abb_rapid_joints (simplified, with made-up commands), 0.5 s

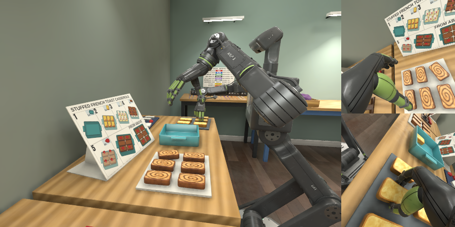R joints 75 76 -84 102 121 -69 -75, 381 -309 888, -1 0 -100, -3 100 0, 44, tips 15 16 124, 24 75 126, 6 75 125, -10 40 64, -22 39 58. L joints 108 83 -64 128 83 -108 63, 351 370 1140, 1 0 -100, -91 -42 -1, 96, tips 15 12 123, 21 -106 124, 4 -106 125, -13 -107 122, -28 -104 102. Torso joints 388. Base. Camera 209 1006 1247, 29 -93 -23, -95 -30 0
T_ROB_R: MoveAbsJ [75.2,76.5,-84.3,102.4,120.9,-69.5,-74.7], v10, fine, tool0;
T_ROB_R: g_MoveTo 43.9;
T_ROB_R: Set_thumb [14.8,15.9,124.1];
T_ROB_R: Set_index [24.1,74.9,125.6];
T_ROB_R: Set_middle [6.2,74.6,125.5];
T_ROB_R: Set_ring [-9.7,40.2,63.8];
T_ROB_R: Set_little [-21.7,39.0,57.8];
T_ROB_L: MoveAbsJ [108.1,82.5,-64.2,127.9,83.1,-108.4,63.0], v10, fine, tool0;
T_ROB_L: g_MoveTo 96.0;
T_ROB_L: Set_thumb [15.0,12.0,123.1];
T_ROB_L: Set_index [21.1,-105.7,124.2];
T_ROB_L: Set_middle [4.0,-106.2,125.3];
T_ROB_L: Set_ring [-12.5,-106.9,121.5];
T_ROB_L: Set_little [-28.1,-104.4,102.2];
Set_torso [387.9];
Set_base [0.0,0.0,0.0];

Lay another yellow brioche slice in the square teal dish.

T_ROB_R: MoveAbsJ [79.0,75.2,-81.1,105.0,120.7,-73.2,-67.7], v100, fine, tool0;
T_ROB_R: g_MoveTo 40.6;
T_ROB_R: Set_thumb [14.8,18.1,123.9];
T_ROB_R: Set_index [24.0,73.7,125.5];
T_ROB_R: Set_middle [6.2,73.2,125.2];
T_ROB_R: Set_ring [-9.8,40.2,63.7];
T_ROB_R: Set_little [-21.5,39.0,57.8];
